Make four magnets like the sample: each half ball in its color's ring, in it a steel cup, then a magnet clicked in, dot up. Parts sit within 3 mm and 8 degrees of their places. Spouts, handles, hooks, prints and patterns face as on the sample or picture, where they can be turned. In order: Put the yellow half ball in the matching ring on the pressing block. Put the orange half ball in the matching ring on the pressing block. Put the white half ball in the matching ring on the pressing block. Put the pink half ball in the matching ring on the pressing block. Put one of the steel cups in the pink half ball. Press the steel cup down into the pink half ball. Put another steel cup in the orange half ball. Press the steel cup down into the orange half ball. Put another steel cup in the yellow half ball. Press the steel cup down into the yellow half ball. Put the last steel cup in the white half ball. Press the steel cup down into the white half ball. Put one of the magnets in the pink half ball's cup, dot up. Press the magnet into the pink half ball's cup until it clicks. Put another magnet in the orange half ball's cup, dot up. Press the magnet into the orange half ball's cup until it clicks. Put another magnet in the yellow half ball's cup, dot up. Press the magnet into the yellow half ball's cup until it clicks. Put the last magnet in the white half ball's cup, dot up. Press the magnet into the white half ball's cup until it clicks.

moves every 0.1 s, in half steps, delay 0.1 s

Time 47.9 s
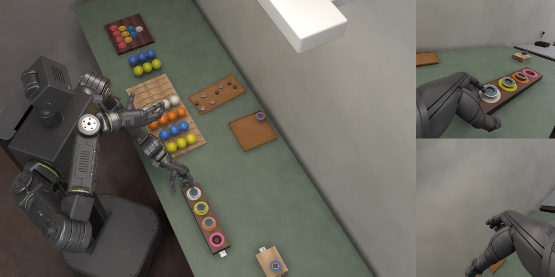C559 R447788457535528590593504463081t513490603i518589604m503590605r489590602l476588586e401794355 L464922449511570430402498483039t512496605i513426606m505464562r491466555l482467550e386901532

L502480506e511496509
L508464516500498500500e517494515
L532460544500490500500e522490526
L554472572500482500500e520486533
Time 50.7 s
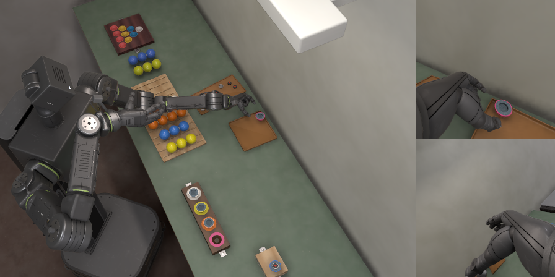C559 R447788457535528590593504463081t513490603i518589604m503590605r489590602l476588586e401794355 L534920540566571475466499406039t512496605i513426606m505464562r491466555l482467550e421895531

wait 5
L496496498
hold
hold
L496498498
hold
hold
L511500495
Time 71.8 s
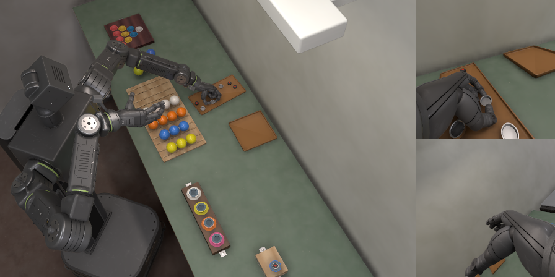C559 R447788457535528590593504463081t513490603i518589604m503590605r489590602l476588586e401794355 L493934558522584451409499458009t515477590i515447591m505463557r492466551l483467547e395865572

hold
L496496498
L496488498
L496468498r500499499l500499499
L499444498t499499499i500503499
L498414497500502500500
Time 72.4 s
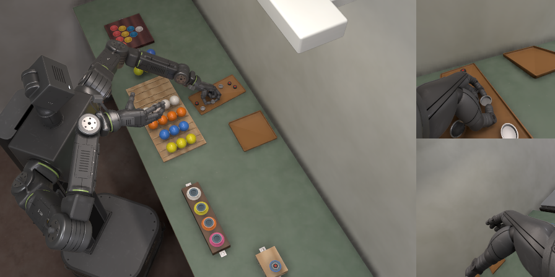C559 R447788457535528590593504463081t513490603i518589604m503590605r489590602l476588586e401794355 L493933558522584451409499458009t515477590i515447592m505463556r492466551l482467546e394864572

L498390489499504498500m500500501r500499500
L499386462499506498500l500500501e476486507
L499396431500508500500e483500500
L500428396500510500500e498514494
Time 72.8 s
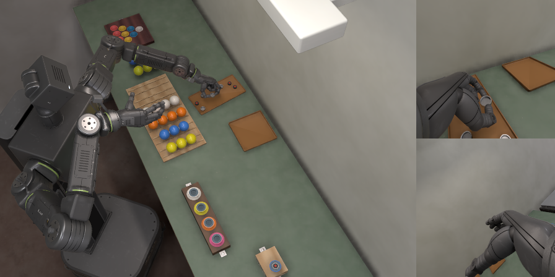C559 R447788457535528590593504463081t513490603i518589604m503590605r489590602l476588586e401794355 L493918557522584450409499459009t514477590i515447592m505463557r492465550l482466545e391860575

L500458372500510500500
L500484357500510500500t500498499i501504498
L501494352499510498500l500500499
L500498350499510498500m500500499
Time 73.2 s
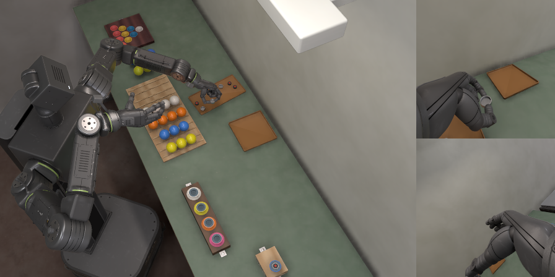C559 R447788457535528590593504463081t513490603i518589604m503590605r489590602l476588586e401794355 L494909539519584449407499464009t514477590i515447592m505463557r492465550l482466546e391863573

L502498349499512498500
L502498349500512500500
L502498349500512500500
L499498349500512500500
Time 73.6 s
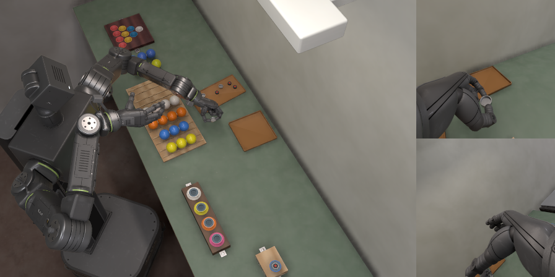C559 R447788457535528590593504463081t513490603i518589604m503590605r489590602l476588586e401794355 L494909515516584448405499469009t515476590i515447592m505463556r492465550l482466545e399871568

L499498349499514498500
L500500347499514498500
L500500347499514498500
L500498347500514500500e567554406
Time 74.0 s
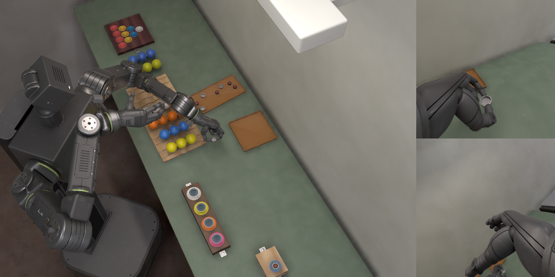C559 R447788457535528590593504463081t513490603i518589604m503590605r489590602l476588586e401794355 L495910491513584448403500475009t515476590i515447592m505463556r492465550l482466545e409882558

L500498347498514501500e569542405
L500500347498514501500e565538400
L500500347500514500500e558536390
L499500349500512500500e551532383
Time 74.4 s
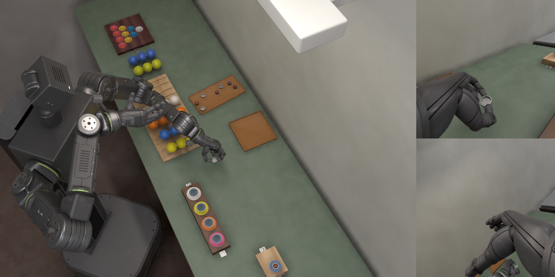C559 R447788457535528590593504463081t513490603i518589604m503590605r489590602l476588586e401794355 L495910467509584447402499482009t515476590i515447592m505463556r492465550l482466545e419890542

L499500349500512500500e546526379
L499500349499512498500e542518377
L500500347499512498500
L502500349500512500500
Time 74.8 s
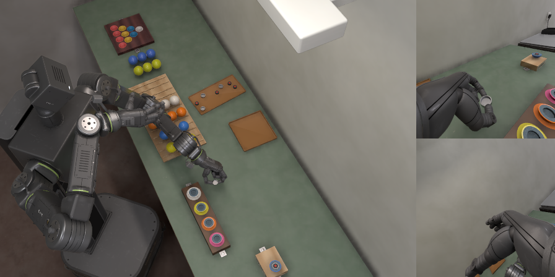C559 R447788457535528590593504463081t513490603i518589604m503590605r489590602l476588586e401794355 L496910443505584446401499489009t515476590i515447592m505463556r492465550l482466545e427895524

L500500350500510500500
L499500349500510500500e538480382
L498504351500510500500e550464396
L500516365499508498500e544460405
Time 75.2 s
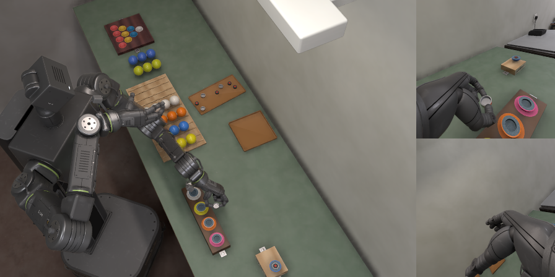C559 R447788457535528590593504463081t513490603i518589604m503590605r489590602l476588586e401794355 L496910419502584446400499495009t515476590i515447592m505463556r492465550l482466545e433894504

L501534384500508500500
L500552418
L499564452498504501500
L498564479
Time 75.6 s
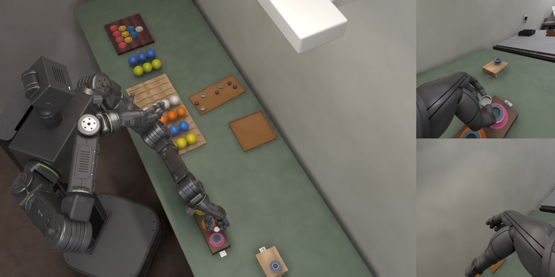C559 R447788457535528590593504463081t513490603i518589604m503590605r489590602l476588586e401794355 L497914399500584446400499499009t515476590i515447592m505463556r492465550l482466545e438889490

L497554495
L497536499
Lt501499500
hold
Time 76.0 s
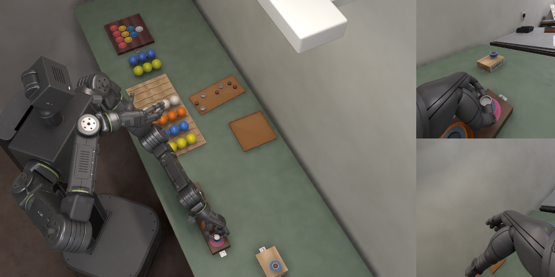C559 R447788457535528590593504463081t513490603i518589604m503590605r489590602l476588586e401794355 L497923396499584446400499500009t515476590i515447592m505463556r492465550l482466545e436890487

Lm500500501l500500501
hold
hold
hold
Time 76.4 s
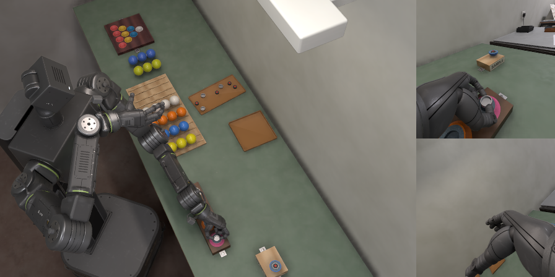C559 R447788457535528590593504463081t513490603i518589604m503590605r489590602l476588586e401794355 L497924396499584446400499500010t516477591i515447591m505463557r492465550l482466546e436890486

hold
L499498506
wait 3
L498500501
hold
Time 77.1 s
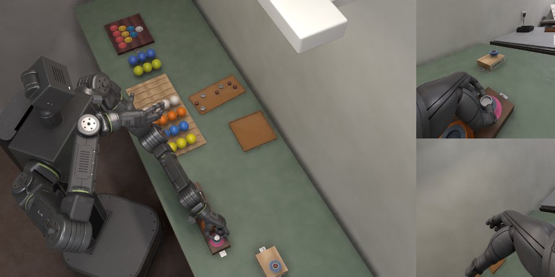C559 R447788457535528590593504463081t513490603i518589604m503590605r489590602l476588586e401794355 L497924397499584446400499500010t516477591i515447591m505463557r492465550l482466546e436890487

hold
L498502501
L498504501
L497506502
L497506502
hold
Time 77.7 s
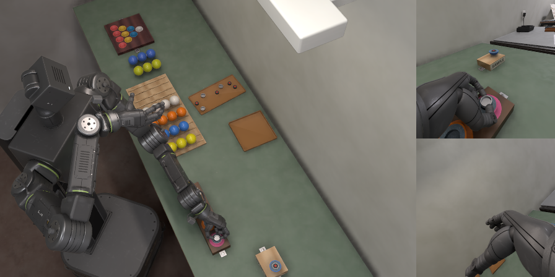C559 R447788457535528590593504463081t513490603i518589604m503590605r489590602l476588586e401794355 L497925397499584446400499500010t516477591i515447591m505463557r492465550l482466546e435890487

L498502501
hold
Lt499498499i500503499r500501501
hold
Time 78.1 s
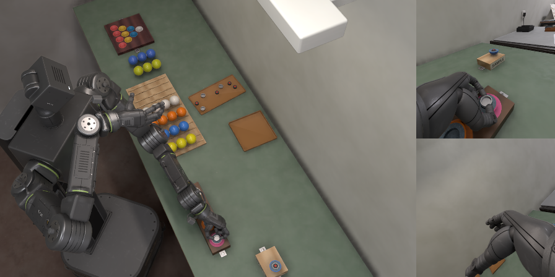C559 R447788457535528590593504463081t513490603i518589604m503590605r489590602l476588586e401794355 L497926397499584446400499500010t516477591i515447591m505463557r492465550l482466546e435890487

hold
Lt499499499i500502499
Lt501500500i501500500r500499499
Lt500501500i500499500
Lt500502500i500498500
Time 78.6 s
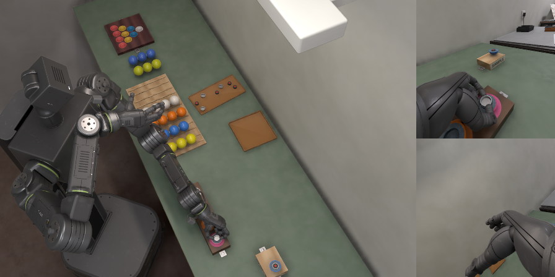C559 R447788457535528590593504463081t513490603i518589604m503590605r489590602l476588586e401794355 L497926397499584446400499500010t515477591i515447591m505463557r492466551l482466546e435890487

Lt499503500i499497500
Lt499504500i499497500
Lt499504500i499496500
Lt500504500
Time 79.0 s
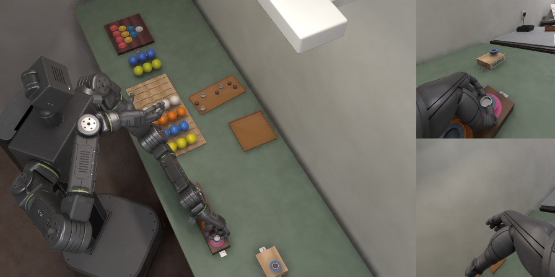C559 R447788457535528590593504463081t513490603i518589604m503590605r489590602l476588586e401794355 L497926397499584446400499500013t515480591i515445591m505463557r492465550l482466546e435890487

L498494501i500497501
L498486501t500502501
L498482501t499498500i500498501m500500506r500501505l501501504
L498484501i500502499m500500505
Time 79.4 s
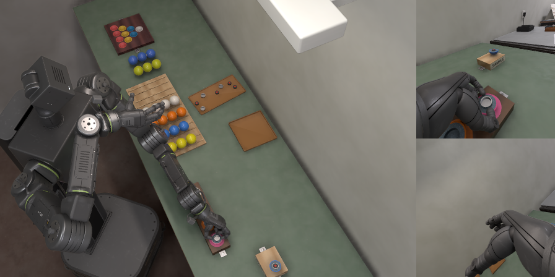C559 R447788457535528590593504463081t513490603i518589604m503590605r489590602l476588586e401794355 L497925397499584446400499500019t515483591i514441591m505463557r492465550l482466546e435890487

Lt499496499i500504499m500500502r500501502l500501501
Lt500498500i499500500m500500501r500500502l500500501
Lt500499500i500498501m500500501
hold
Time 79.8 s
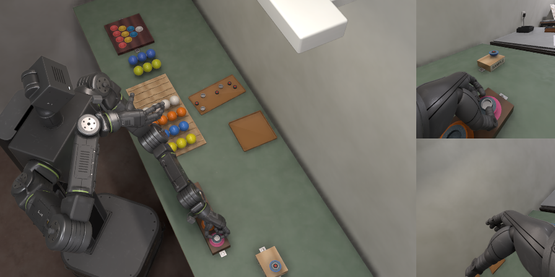C559 R447788457535528590593504463081t513490603i518589604m503590605r489590602l476588586e401794355 L496923397499584446400499500014t514480590i514443591m505464561r492466554l482467549e436890487

Li500499500
Lt500495500i500506500
Lt500490500i501511500
Lt500498499i500502499r500500499
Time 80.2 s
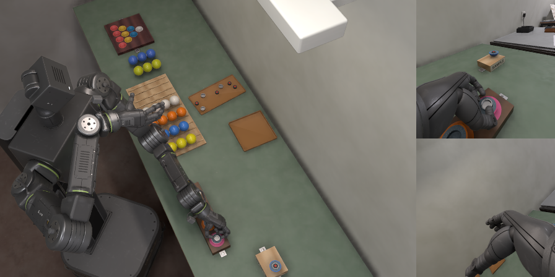C559 R447788457535528590593504463081t513490603i518589604m503590605r489590602l476588586e401794355 L497923397499584446400499500012t514478591i514444592m505464562r492466556l482467550e436890487

Lt500501500i500501500r499500500
Lt500501500i500503500
Lt500498500
Lt500496500
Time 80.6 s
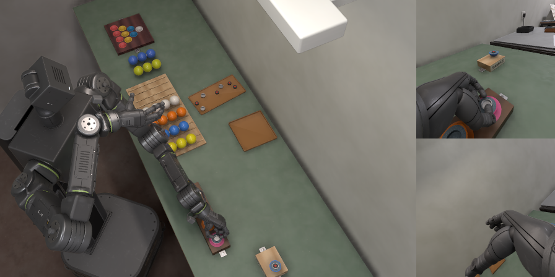C559 R447788457535528590593504463081t513490603i518589604m503590605r489590602l476588586e401794355 L497923397499584446400499500007t514475591i515449592m505464562r491466555l482467550e436890487

Lt500496500
Li500501500
Lt500498500
Lt500500499i500503499
Lt501498498i501504498m500500498r500500498l500500498
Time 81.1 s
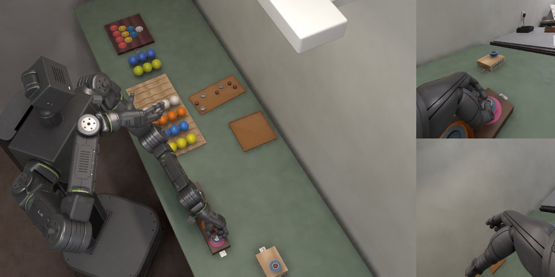C559 R447788457535528590593504463081t513490603i518589604m503590605r489590602l476588586e401794355 L497923397499584446400499500002t514471591i515451592m505464562r491466555l482467550e436890487

L498502501t500500499i500501500m499500500r501500500l500501500
L498508501t500499501i500498501m500500501
L498514501m500500501r500500501l500500501
L498514501
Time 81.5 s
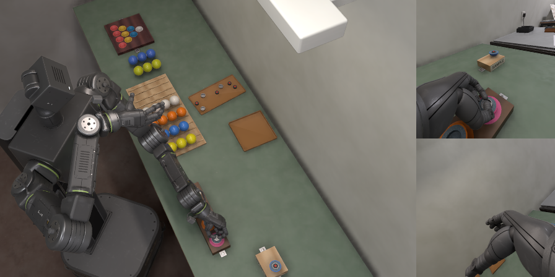C559 R447788457535528590593504463081t513490603i518589604m503590605r489590602l476588586e401794355 L497924397499584446400499500000t515470589i516453592m505464562r492466555l482468550e436890487

L498516501
L498518501
L498518501
L498520501
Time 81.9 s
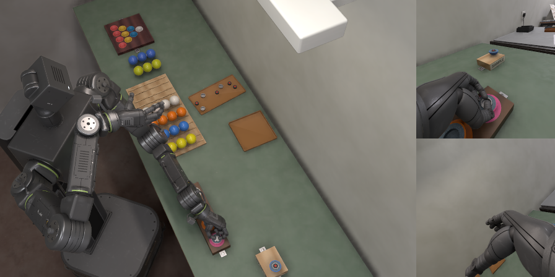C559 R447788457535528590593504463081t513490603i518589604m503590605r489590602l476588586e401794355 L497925396500584445400499500000t515470590i516452591m505464562r492466555l482467550e435890486

L498524501i499499501
L498528501t498500501
L498530501t499499500i500501500
Lt499498500i500502500m500500498r500500498l501500498
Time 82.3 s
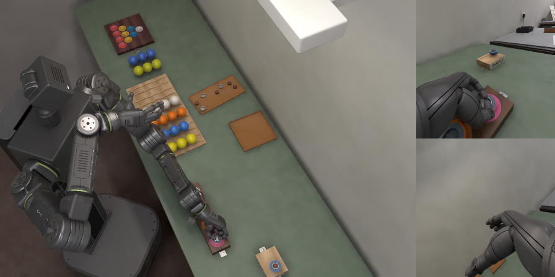C559 R446788457535528590593504463081t513490603i518589604m503590605r489590602l476588586e401794355 L496926396500583445400500500000t516469589i516452590m505464562r491466555l482467550e435890486

Lm500500497
Lr500500497
Lm500500497l500500498
hold
Lm500500497r500500498l500500498
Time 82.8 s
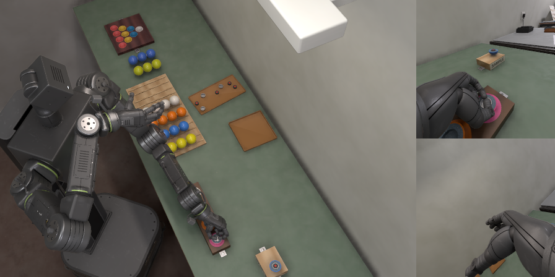C559 R446788457535528590593504463081t513490603i518589604m503590605r489590602l476588586e401794355 L497926396500583445400500500000t517468588i516453588m505463559r492466552l482467547e435890486

L495514503
L495496503e504498507
L495472503t498501501i499499503l500499500
L497446502t498508502i498493503m500500502r500500501l500500501
L494420516500498500500t499514502i498486502m500500505r500499503l500500503
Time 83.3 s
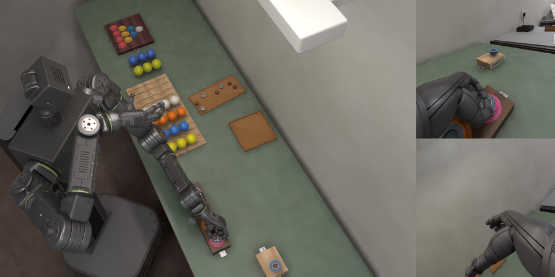C559 R447788456535528590593504463081t513490603i518589604m503590605r489590602l476588586e401794355 L497926396499584446400499500000t515467589i516453590m505464556r492466551l482467546e436890487

L492404542502494499500t499515502i498486501r500500503e519492535
L488416576503492501500m500500504r500499503e528492570
L486444608504490502500t499505500r500500502l500500501e521498599
L484472634504488502500l500500501e505504618
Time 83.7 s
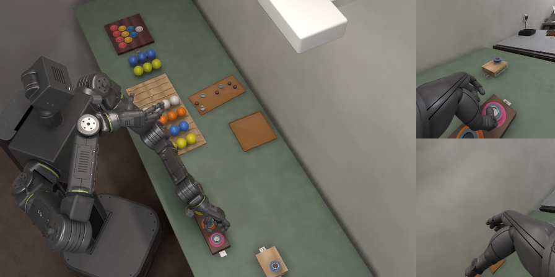C559 R447788457535528590593504463081t513490603i518589604m503590605r489590602l476588586e401794355 L496913401501584446400499497019t514482591i514439592m505464561r492466554l482467549e438889492

L482490648504486502500r500501501e488508624
L481498653507486503500l501500501e477506627
L481500653507484503500e472502626
L481500653507484503500e468494623
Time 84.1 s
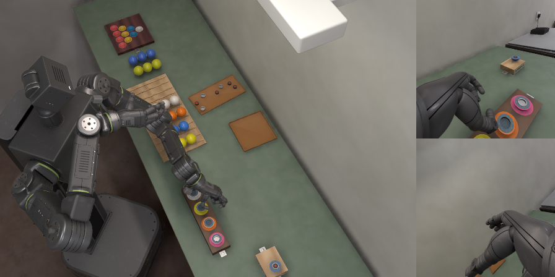C559 R447788457535528590593504463081t513490603i518589604m503590605r489590602l476588586e401794355 L494909423504585448401498490021t513484591i514438592m505464562r492466556l482467550e437890511

L481502653507482503500e465486623
L481500653507482503500e461476623
L481500653507482503500e458466623
L481500653508482502500e454456621
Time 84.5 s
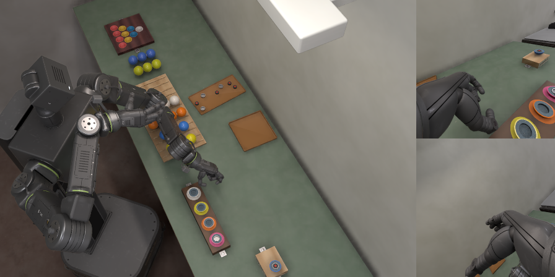C559 R447788457535528590593504463081t513490603i518589604m503590605r489590602l476588586e401794355 L491909447508587451402498480021t513484591i514438592m505464562r492466556l482467550e432889531

L482500652508482502500e453444619
L481500650508480502500e452432617
L481500650508480504500
L482500652508480504500
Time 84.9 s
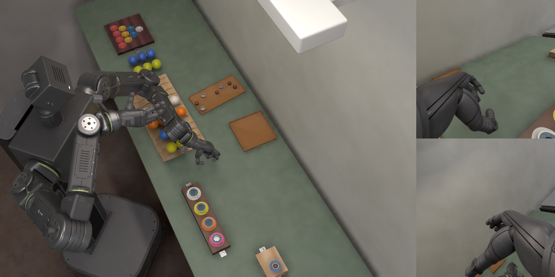C559 R447788457535528590593504463081t513490603i518589604m503590605r489590602l476588586e401794355 L489910472511589455404498471021t513484591i514438592m505464562r492466556l482467550e424881550

L482500652508480504500
L481500650508480502500e453376595
L481500646508482502500e457368580
L480500642508484502500e443392563
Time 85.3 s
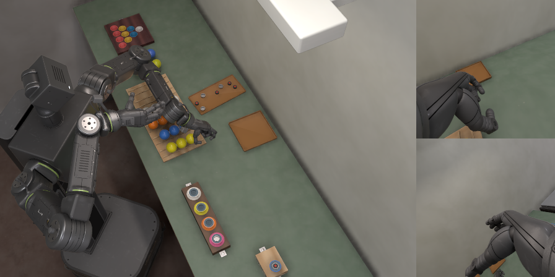C559 R447788457535528590593504463081t513490603i518589604m503590605r489590602l476588586e401794355 L486910496514591460409497460021t513484591i514438592m505464562r492466556l482467550e416864568

L482498640507484503500e418438543
L484498644507484503500e390490526
L482496652508482502500e370530508
L481498658510480500500e368552491
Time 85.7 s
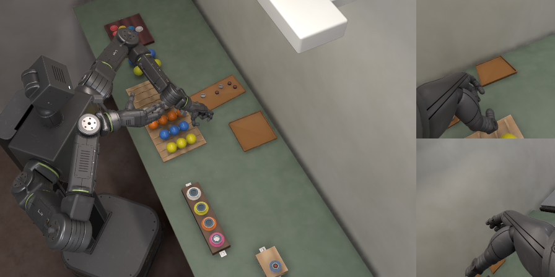C559 R447788457535528590593504463081t513490603i518589604m503590605r489590602l476588586e401794355 L483910518516592464412497452021t513484591i514438592m505464562r492466556l482467550e404852576

L480498659510482500500e378562477
L480504659508482502500e395566467
L480512656506484501500e414568459
L481528646506484501500e437562461
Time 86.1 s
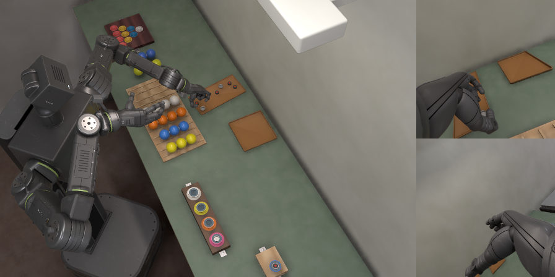C559 R447788457535528590593504463081t513490603i518589604m503590605r489590602l476588586e401794355 L481910543519593469417498444021t513484591i514438592m505464562r492466556l482467550e384860574

L483550628506486501500e460546469
L483566603506488501500e478530479
L487574581
L490568560503494501500
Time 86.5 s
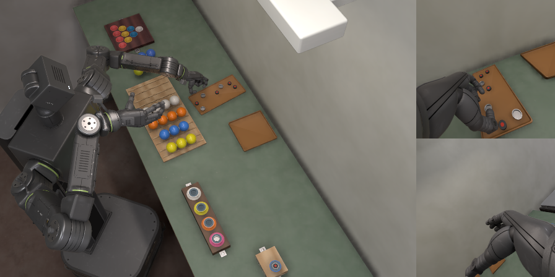C559 R447788457535528590593504463081t513490603i518589604m503590605r489590602l476588586e401794355 L479916564520594473422499438021t513484591i514438592m505464562r492466556l482467550e376868569

L490556543
L492538527
L496522515502498499500
hold
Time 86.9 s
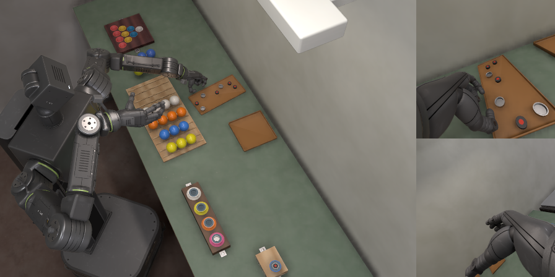C559 R447788457535528590593504463081t513490603i518589604m503590605r489590602l476588586e401794355 L478926572520594474423499436021t513484591i514438592m505464562r492466556l482467550e376870568

hold
hold
L497498499
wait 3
L496496498
hold
hold
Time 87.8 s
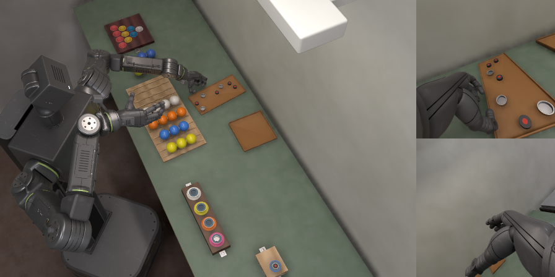C559 R447788457535528590593504463081t513490603i518589604m503590605r489590602l476588586e401794355 L478927573521595475423499436021t513484591i514438592m505464562r492466556l482467550e377871567

L498498497
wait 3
L509500484
L520506472
L525518469
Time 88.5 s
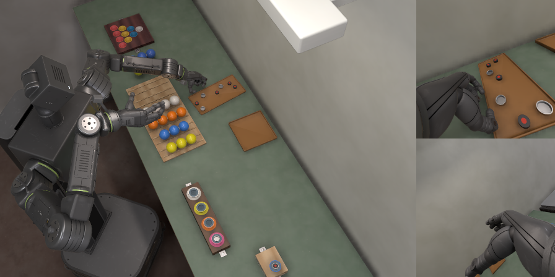C559 R447788457535528590593504463081t513490603i518589604m503590605r489590602l476588586e401794355 L478927573521595475423499436021t513484591i514438592m505464562r492466556l482467550e377871567

L523530473
L512532482
L505526489
L499518496
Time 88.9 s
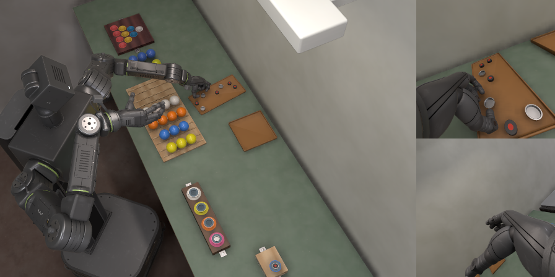C559 R447788457535528590593504463081t513490603i518589604m503590605r489590602l476588586e401794355 L482931568520595475423499436021t513484591i514438592m505464562r492466556l482467550e380875565

L499510498
L497506499
hold
hold
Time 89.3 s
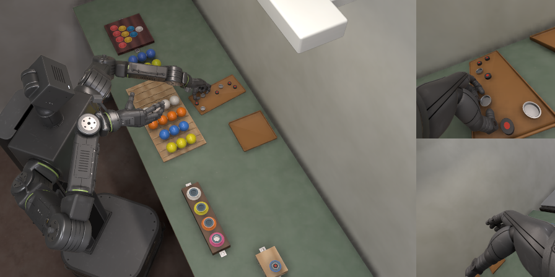C559 R447788457535528590593504463081t513490603i518589604m503590605r489590602l476588586e401794355 L482934568521595475423500436021t513484591i514438591m505464562r492466556l482467550e381876564

Lt500497500i500503500
Lt501495500i501505500
hold
Li500505500
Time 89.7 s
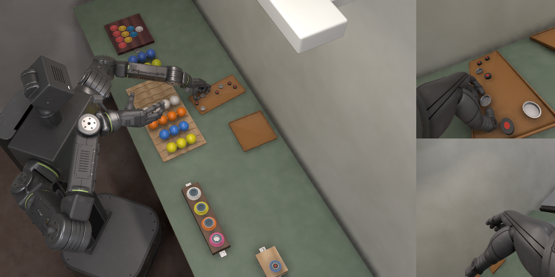C559 R447788457535528590593504463081t513490603i518589604m503590605r489590602l476588586e401794355 L482934568521595475423500436017t514481590i514441591m505464562r492466556l482467550e381876564

Li500504500
Lt500498500i501504500
Lt500497500i501504500
Lt500496500i501504500
